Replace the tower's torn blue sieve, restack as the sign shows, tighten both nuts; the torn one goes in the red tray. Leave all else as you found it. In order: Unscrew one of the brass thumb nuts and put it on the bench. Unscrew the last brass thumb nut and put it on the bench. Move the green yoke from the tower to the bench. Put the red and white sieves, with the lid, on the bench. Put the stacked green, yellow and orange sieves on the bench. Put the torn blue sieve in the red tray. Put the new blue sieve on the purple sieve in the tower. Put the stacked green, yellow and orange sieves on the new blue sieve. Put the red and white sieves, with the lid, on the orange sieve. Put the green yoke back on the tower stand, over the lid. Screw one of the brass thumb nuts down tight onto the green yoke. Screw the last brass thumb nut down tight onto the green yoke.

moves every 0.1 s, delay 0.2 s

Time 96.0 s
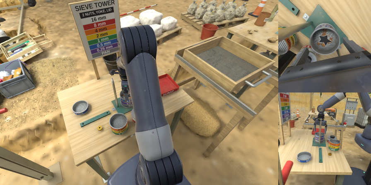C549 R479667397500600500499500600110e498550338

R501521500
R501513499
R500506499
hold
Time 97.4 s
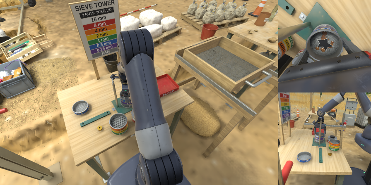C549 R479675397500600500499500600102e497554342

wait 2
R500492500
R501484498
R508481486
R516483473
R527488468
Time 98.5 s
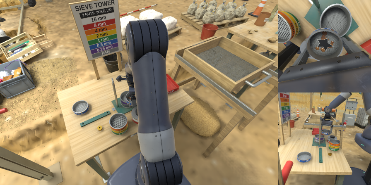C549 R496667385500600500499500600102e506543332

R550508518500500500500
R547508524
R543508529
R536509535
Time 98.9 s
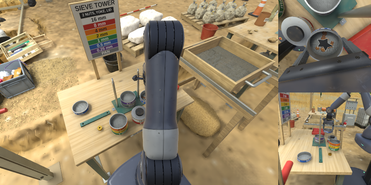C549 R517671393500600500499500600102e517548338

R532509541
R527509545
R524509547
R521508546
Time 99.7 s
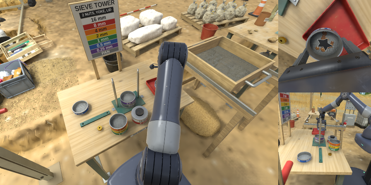C549 R541679430500600499499501600102e529576359

R502499504
hold
hold
hold
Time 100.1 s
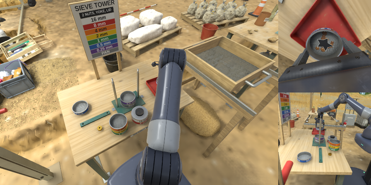C549 R543679434500600500499500600102e530580361

hold
R499500504
R499503508
R499511506
R500517502
R500520499
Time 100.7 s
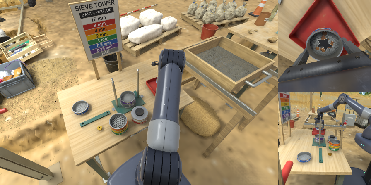C549 R542681436500600500499500600102e530584362

R500518499
R500513499
R500509499
R500504499
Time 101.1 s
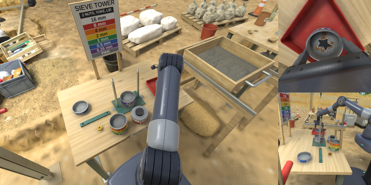C549 R542690436500600500499500600102e530589364

hold
hold
R500502499500500500510
hold
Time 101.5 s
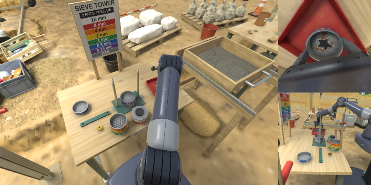C549 R542691437500600500499500600102e531589365

hold
hold
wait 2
R500482498
R497467495
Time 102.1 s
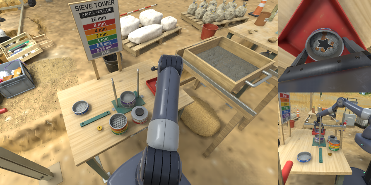C549 R542691437500600500499500600110e531590365

R487469481
R476481465
R471486458
R470488457
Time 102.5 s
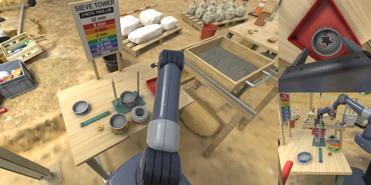C549 R538681431500600500499500600110e527575359

R470488456
R470488455
R471489456
R470489456
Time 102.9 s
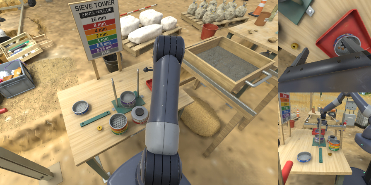C549 R526676412500600501499499600110e520558348

R470489457
R469489457
R468489460
R464489463
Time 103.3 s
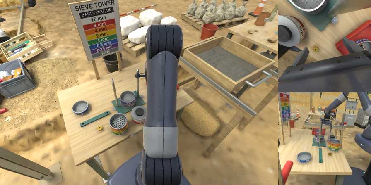C549 R512671393500600500499500600110e513547337

R461492467
R458495470
R456498471
R456501471
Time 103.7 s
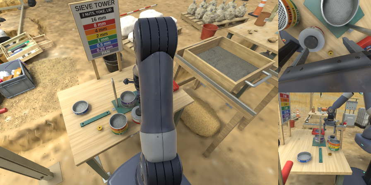C549 R496667378500600500499500600110e505540327

R456502473
R454502476
R453504482
R450506489
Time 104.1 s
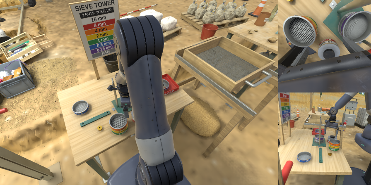C549 R476668365500600500499500600110e495539322

R448508498
R449509506
R451510513
R453510518
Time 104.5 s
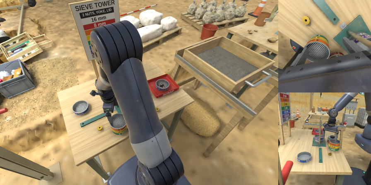C549 R454671362501600500499500600110e482544323

R452511522
R453511522
R453511522
R455511522
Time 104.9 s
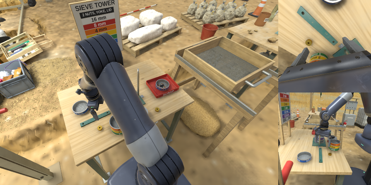C549 R432676369500600499499501600110e470556329

R454511522
R457510521
R462509518
R471507514
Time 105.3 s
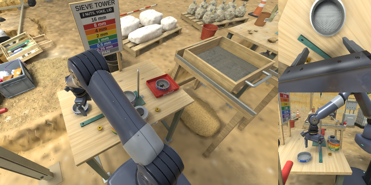C549 R412681379500600499499501600110e459572334

R485502508
R496500502501500500500
hold
hold
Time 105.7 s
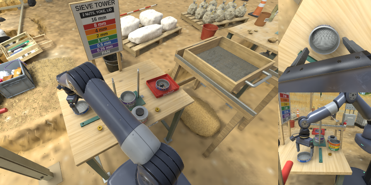C549 R401683383500600499499501600110e455580335

hold
hold
R502499501
R502498501
hold
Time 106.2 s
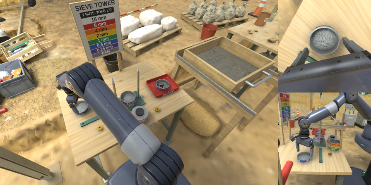C549 R401683384500600500499500600110e455580335

hold
hold
R499501499
R498505498
R499512499
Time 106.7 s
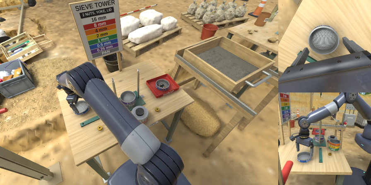C549 R401683384500600500499500600110e455580335

R500518500
R501516500
R502511499
R501504500
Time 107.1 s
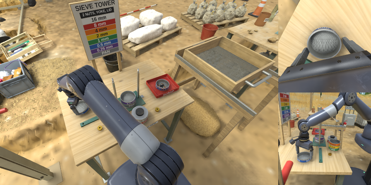C549 R401690383501600500499500600110e453584336

R501501500
hold
R501499499500500500460
R501499499500500500460
R501499499500500500460
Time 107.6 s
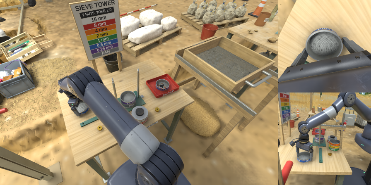C549 R401692383501600500499500600110e453585337

hold
R501499500
R501499500500500501460
R501499500500500501490
R501499500500500500490
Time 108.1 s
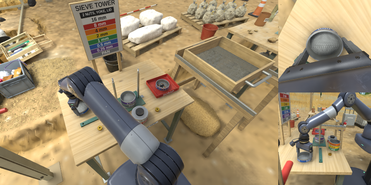C549 R401691383500600500499500600102e453585337

R501499500500500500490
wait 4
R501491500
R503483499
R515478493
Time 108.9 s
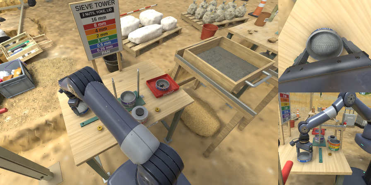C549 R401691383500600500499500600102e453584337

R528478487
R539477483
R544479480
R546480479
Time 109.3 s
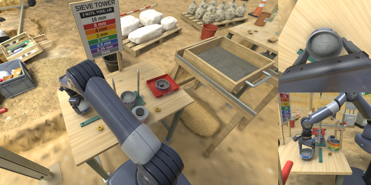C549 R409682380500600500499500600102e460570333

R547481479
R547480479
R548480478
R548483478
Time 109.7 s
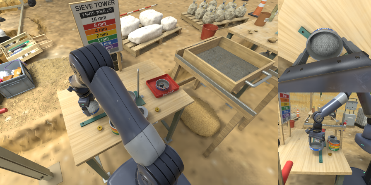C549 R429674371500600500499500600102e472553327

R548487478
R550492480
R551496484
R549498499
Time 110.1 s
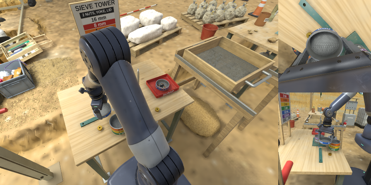C549 R450668362500600500499500600102e485542320

R548499515
R544500529
R538500536
R537501540
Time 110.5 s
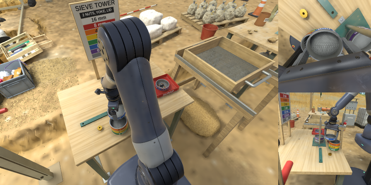C549 R471667364500600500499500600102e495539322

R534502541
R515505544
R495507546
R484507540
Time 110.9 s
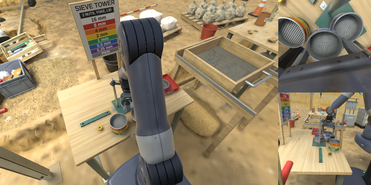C549 R486668382500600500499500600102e501545333

R485505531
R491502516
hold
hold
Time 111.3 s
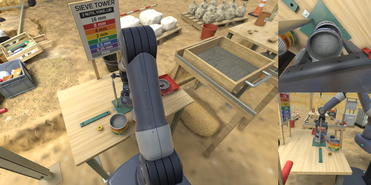C549 R480671397500600500499500600102e497552341

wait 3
R500499499
hold
R500499499
hold
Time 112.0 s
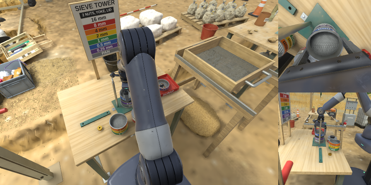C549 R479671397500600500499500600102e497552341

hold
R501504499
R501509499
R501510500
R500507500
R500504499
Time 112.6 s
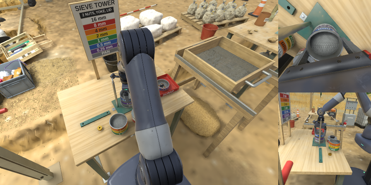C549 R480674397500600500499500600102e497554342

hold
hold
R501501499500500500510
hold
hold
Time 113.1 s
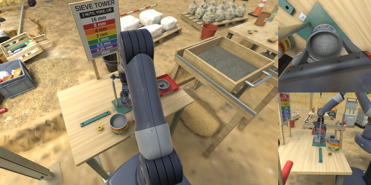C549 R479675398500600500499500600103e497554343

hold
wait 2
R500483499
R500469496
R498468480
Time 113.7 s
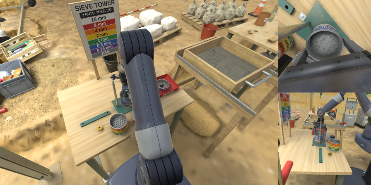C549 R480675397500600500499500600110e497553341

R497479463
R496490453
R496502451
R494507450
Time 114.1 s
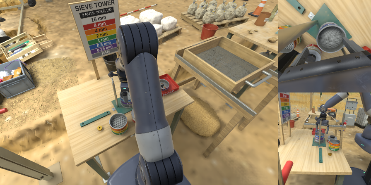C549 R478664387500600501499499600110e498543330

R491509452
R487510453
R484509455
R484507463
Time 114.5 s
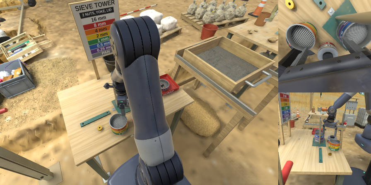C549 R475667365500600501499499600110e495538321

R487506473
R493503485
R499500495
hold
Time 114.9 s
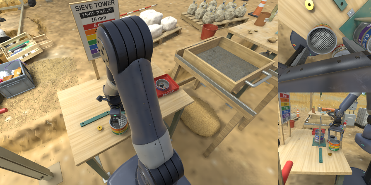C549 R469670351501600500499500600110e491537317

hold
R500500500
hold
R500500500
R500500501
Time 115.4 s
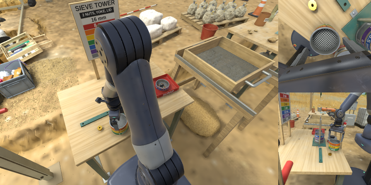C549 R469670350500600500499500600110e491537316

hold
hold
hold
R501512500
R501524500
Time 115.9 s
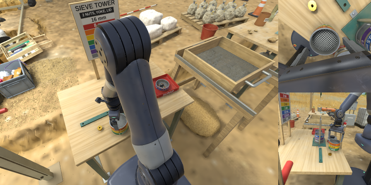C549 R468670350500600500499500600110e491538317

R501529500
R501529500
R501529500
R501526500
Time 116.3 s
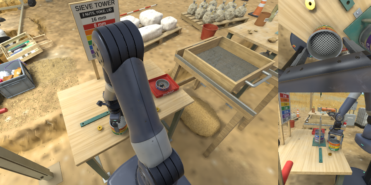C549 R469681351500600500499500600110e485545326

R500519499
R500512499
R501506499
R501501500
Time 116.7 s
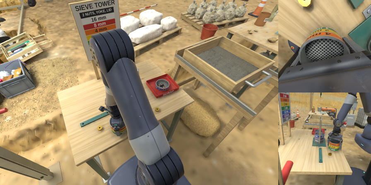C549 R469691350500600500499500600110e481551332

hold
R500499500500500500460
R500500500500500500460
R501500500500500500460
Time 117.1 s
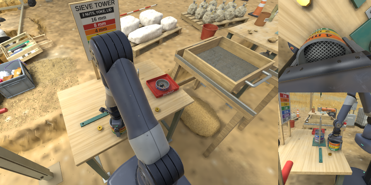C549 R469692350500600500499500600110e481552332

R501499500500500500490
R501499500500500500490
R501499499500500500490
hold
hold
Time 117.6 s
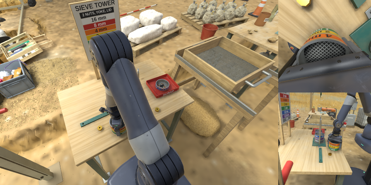C549 R469692350500600500499500600102e481552332

R500499500
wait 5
R501499500
hold
hold
R501490499
R502481500
R505470506
R508461512
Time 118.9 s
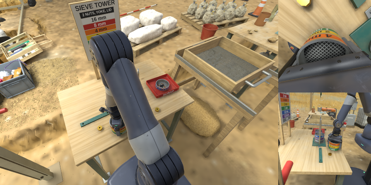C549 R469689350500600500499500600102e483549330

R512456519
R516457525
R520465533
R524477539500500500500
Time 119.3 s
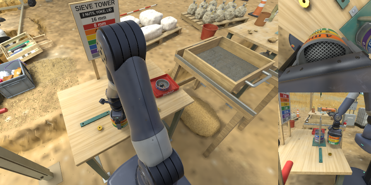C549 R473673357500600500499500600102e494539321

R524489545
R520497547
R510499550
R499499551
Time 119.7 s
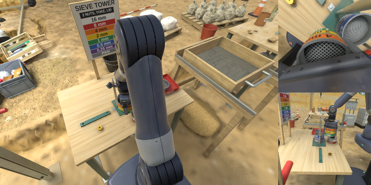C549 R482664375500600499499501600102e500541327

R490499543
R487500531
R491499516
hold
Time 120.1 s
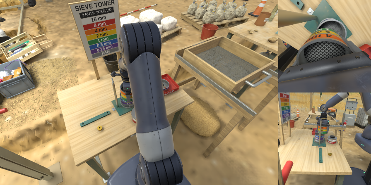C549 R481665395500600499499501600102e498549337

R500498499
hold
hold
hold
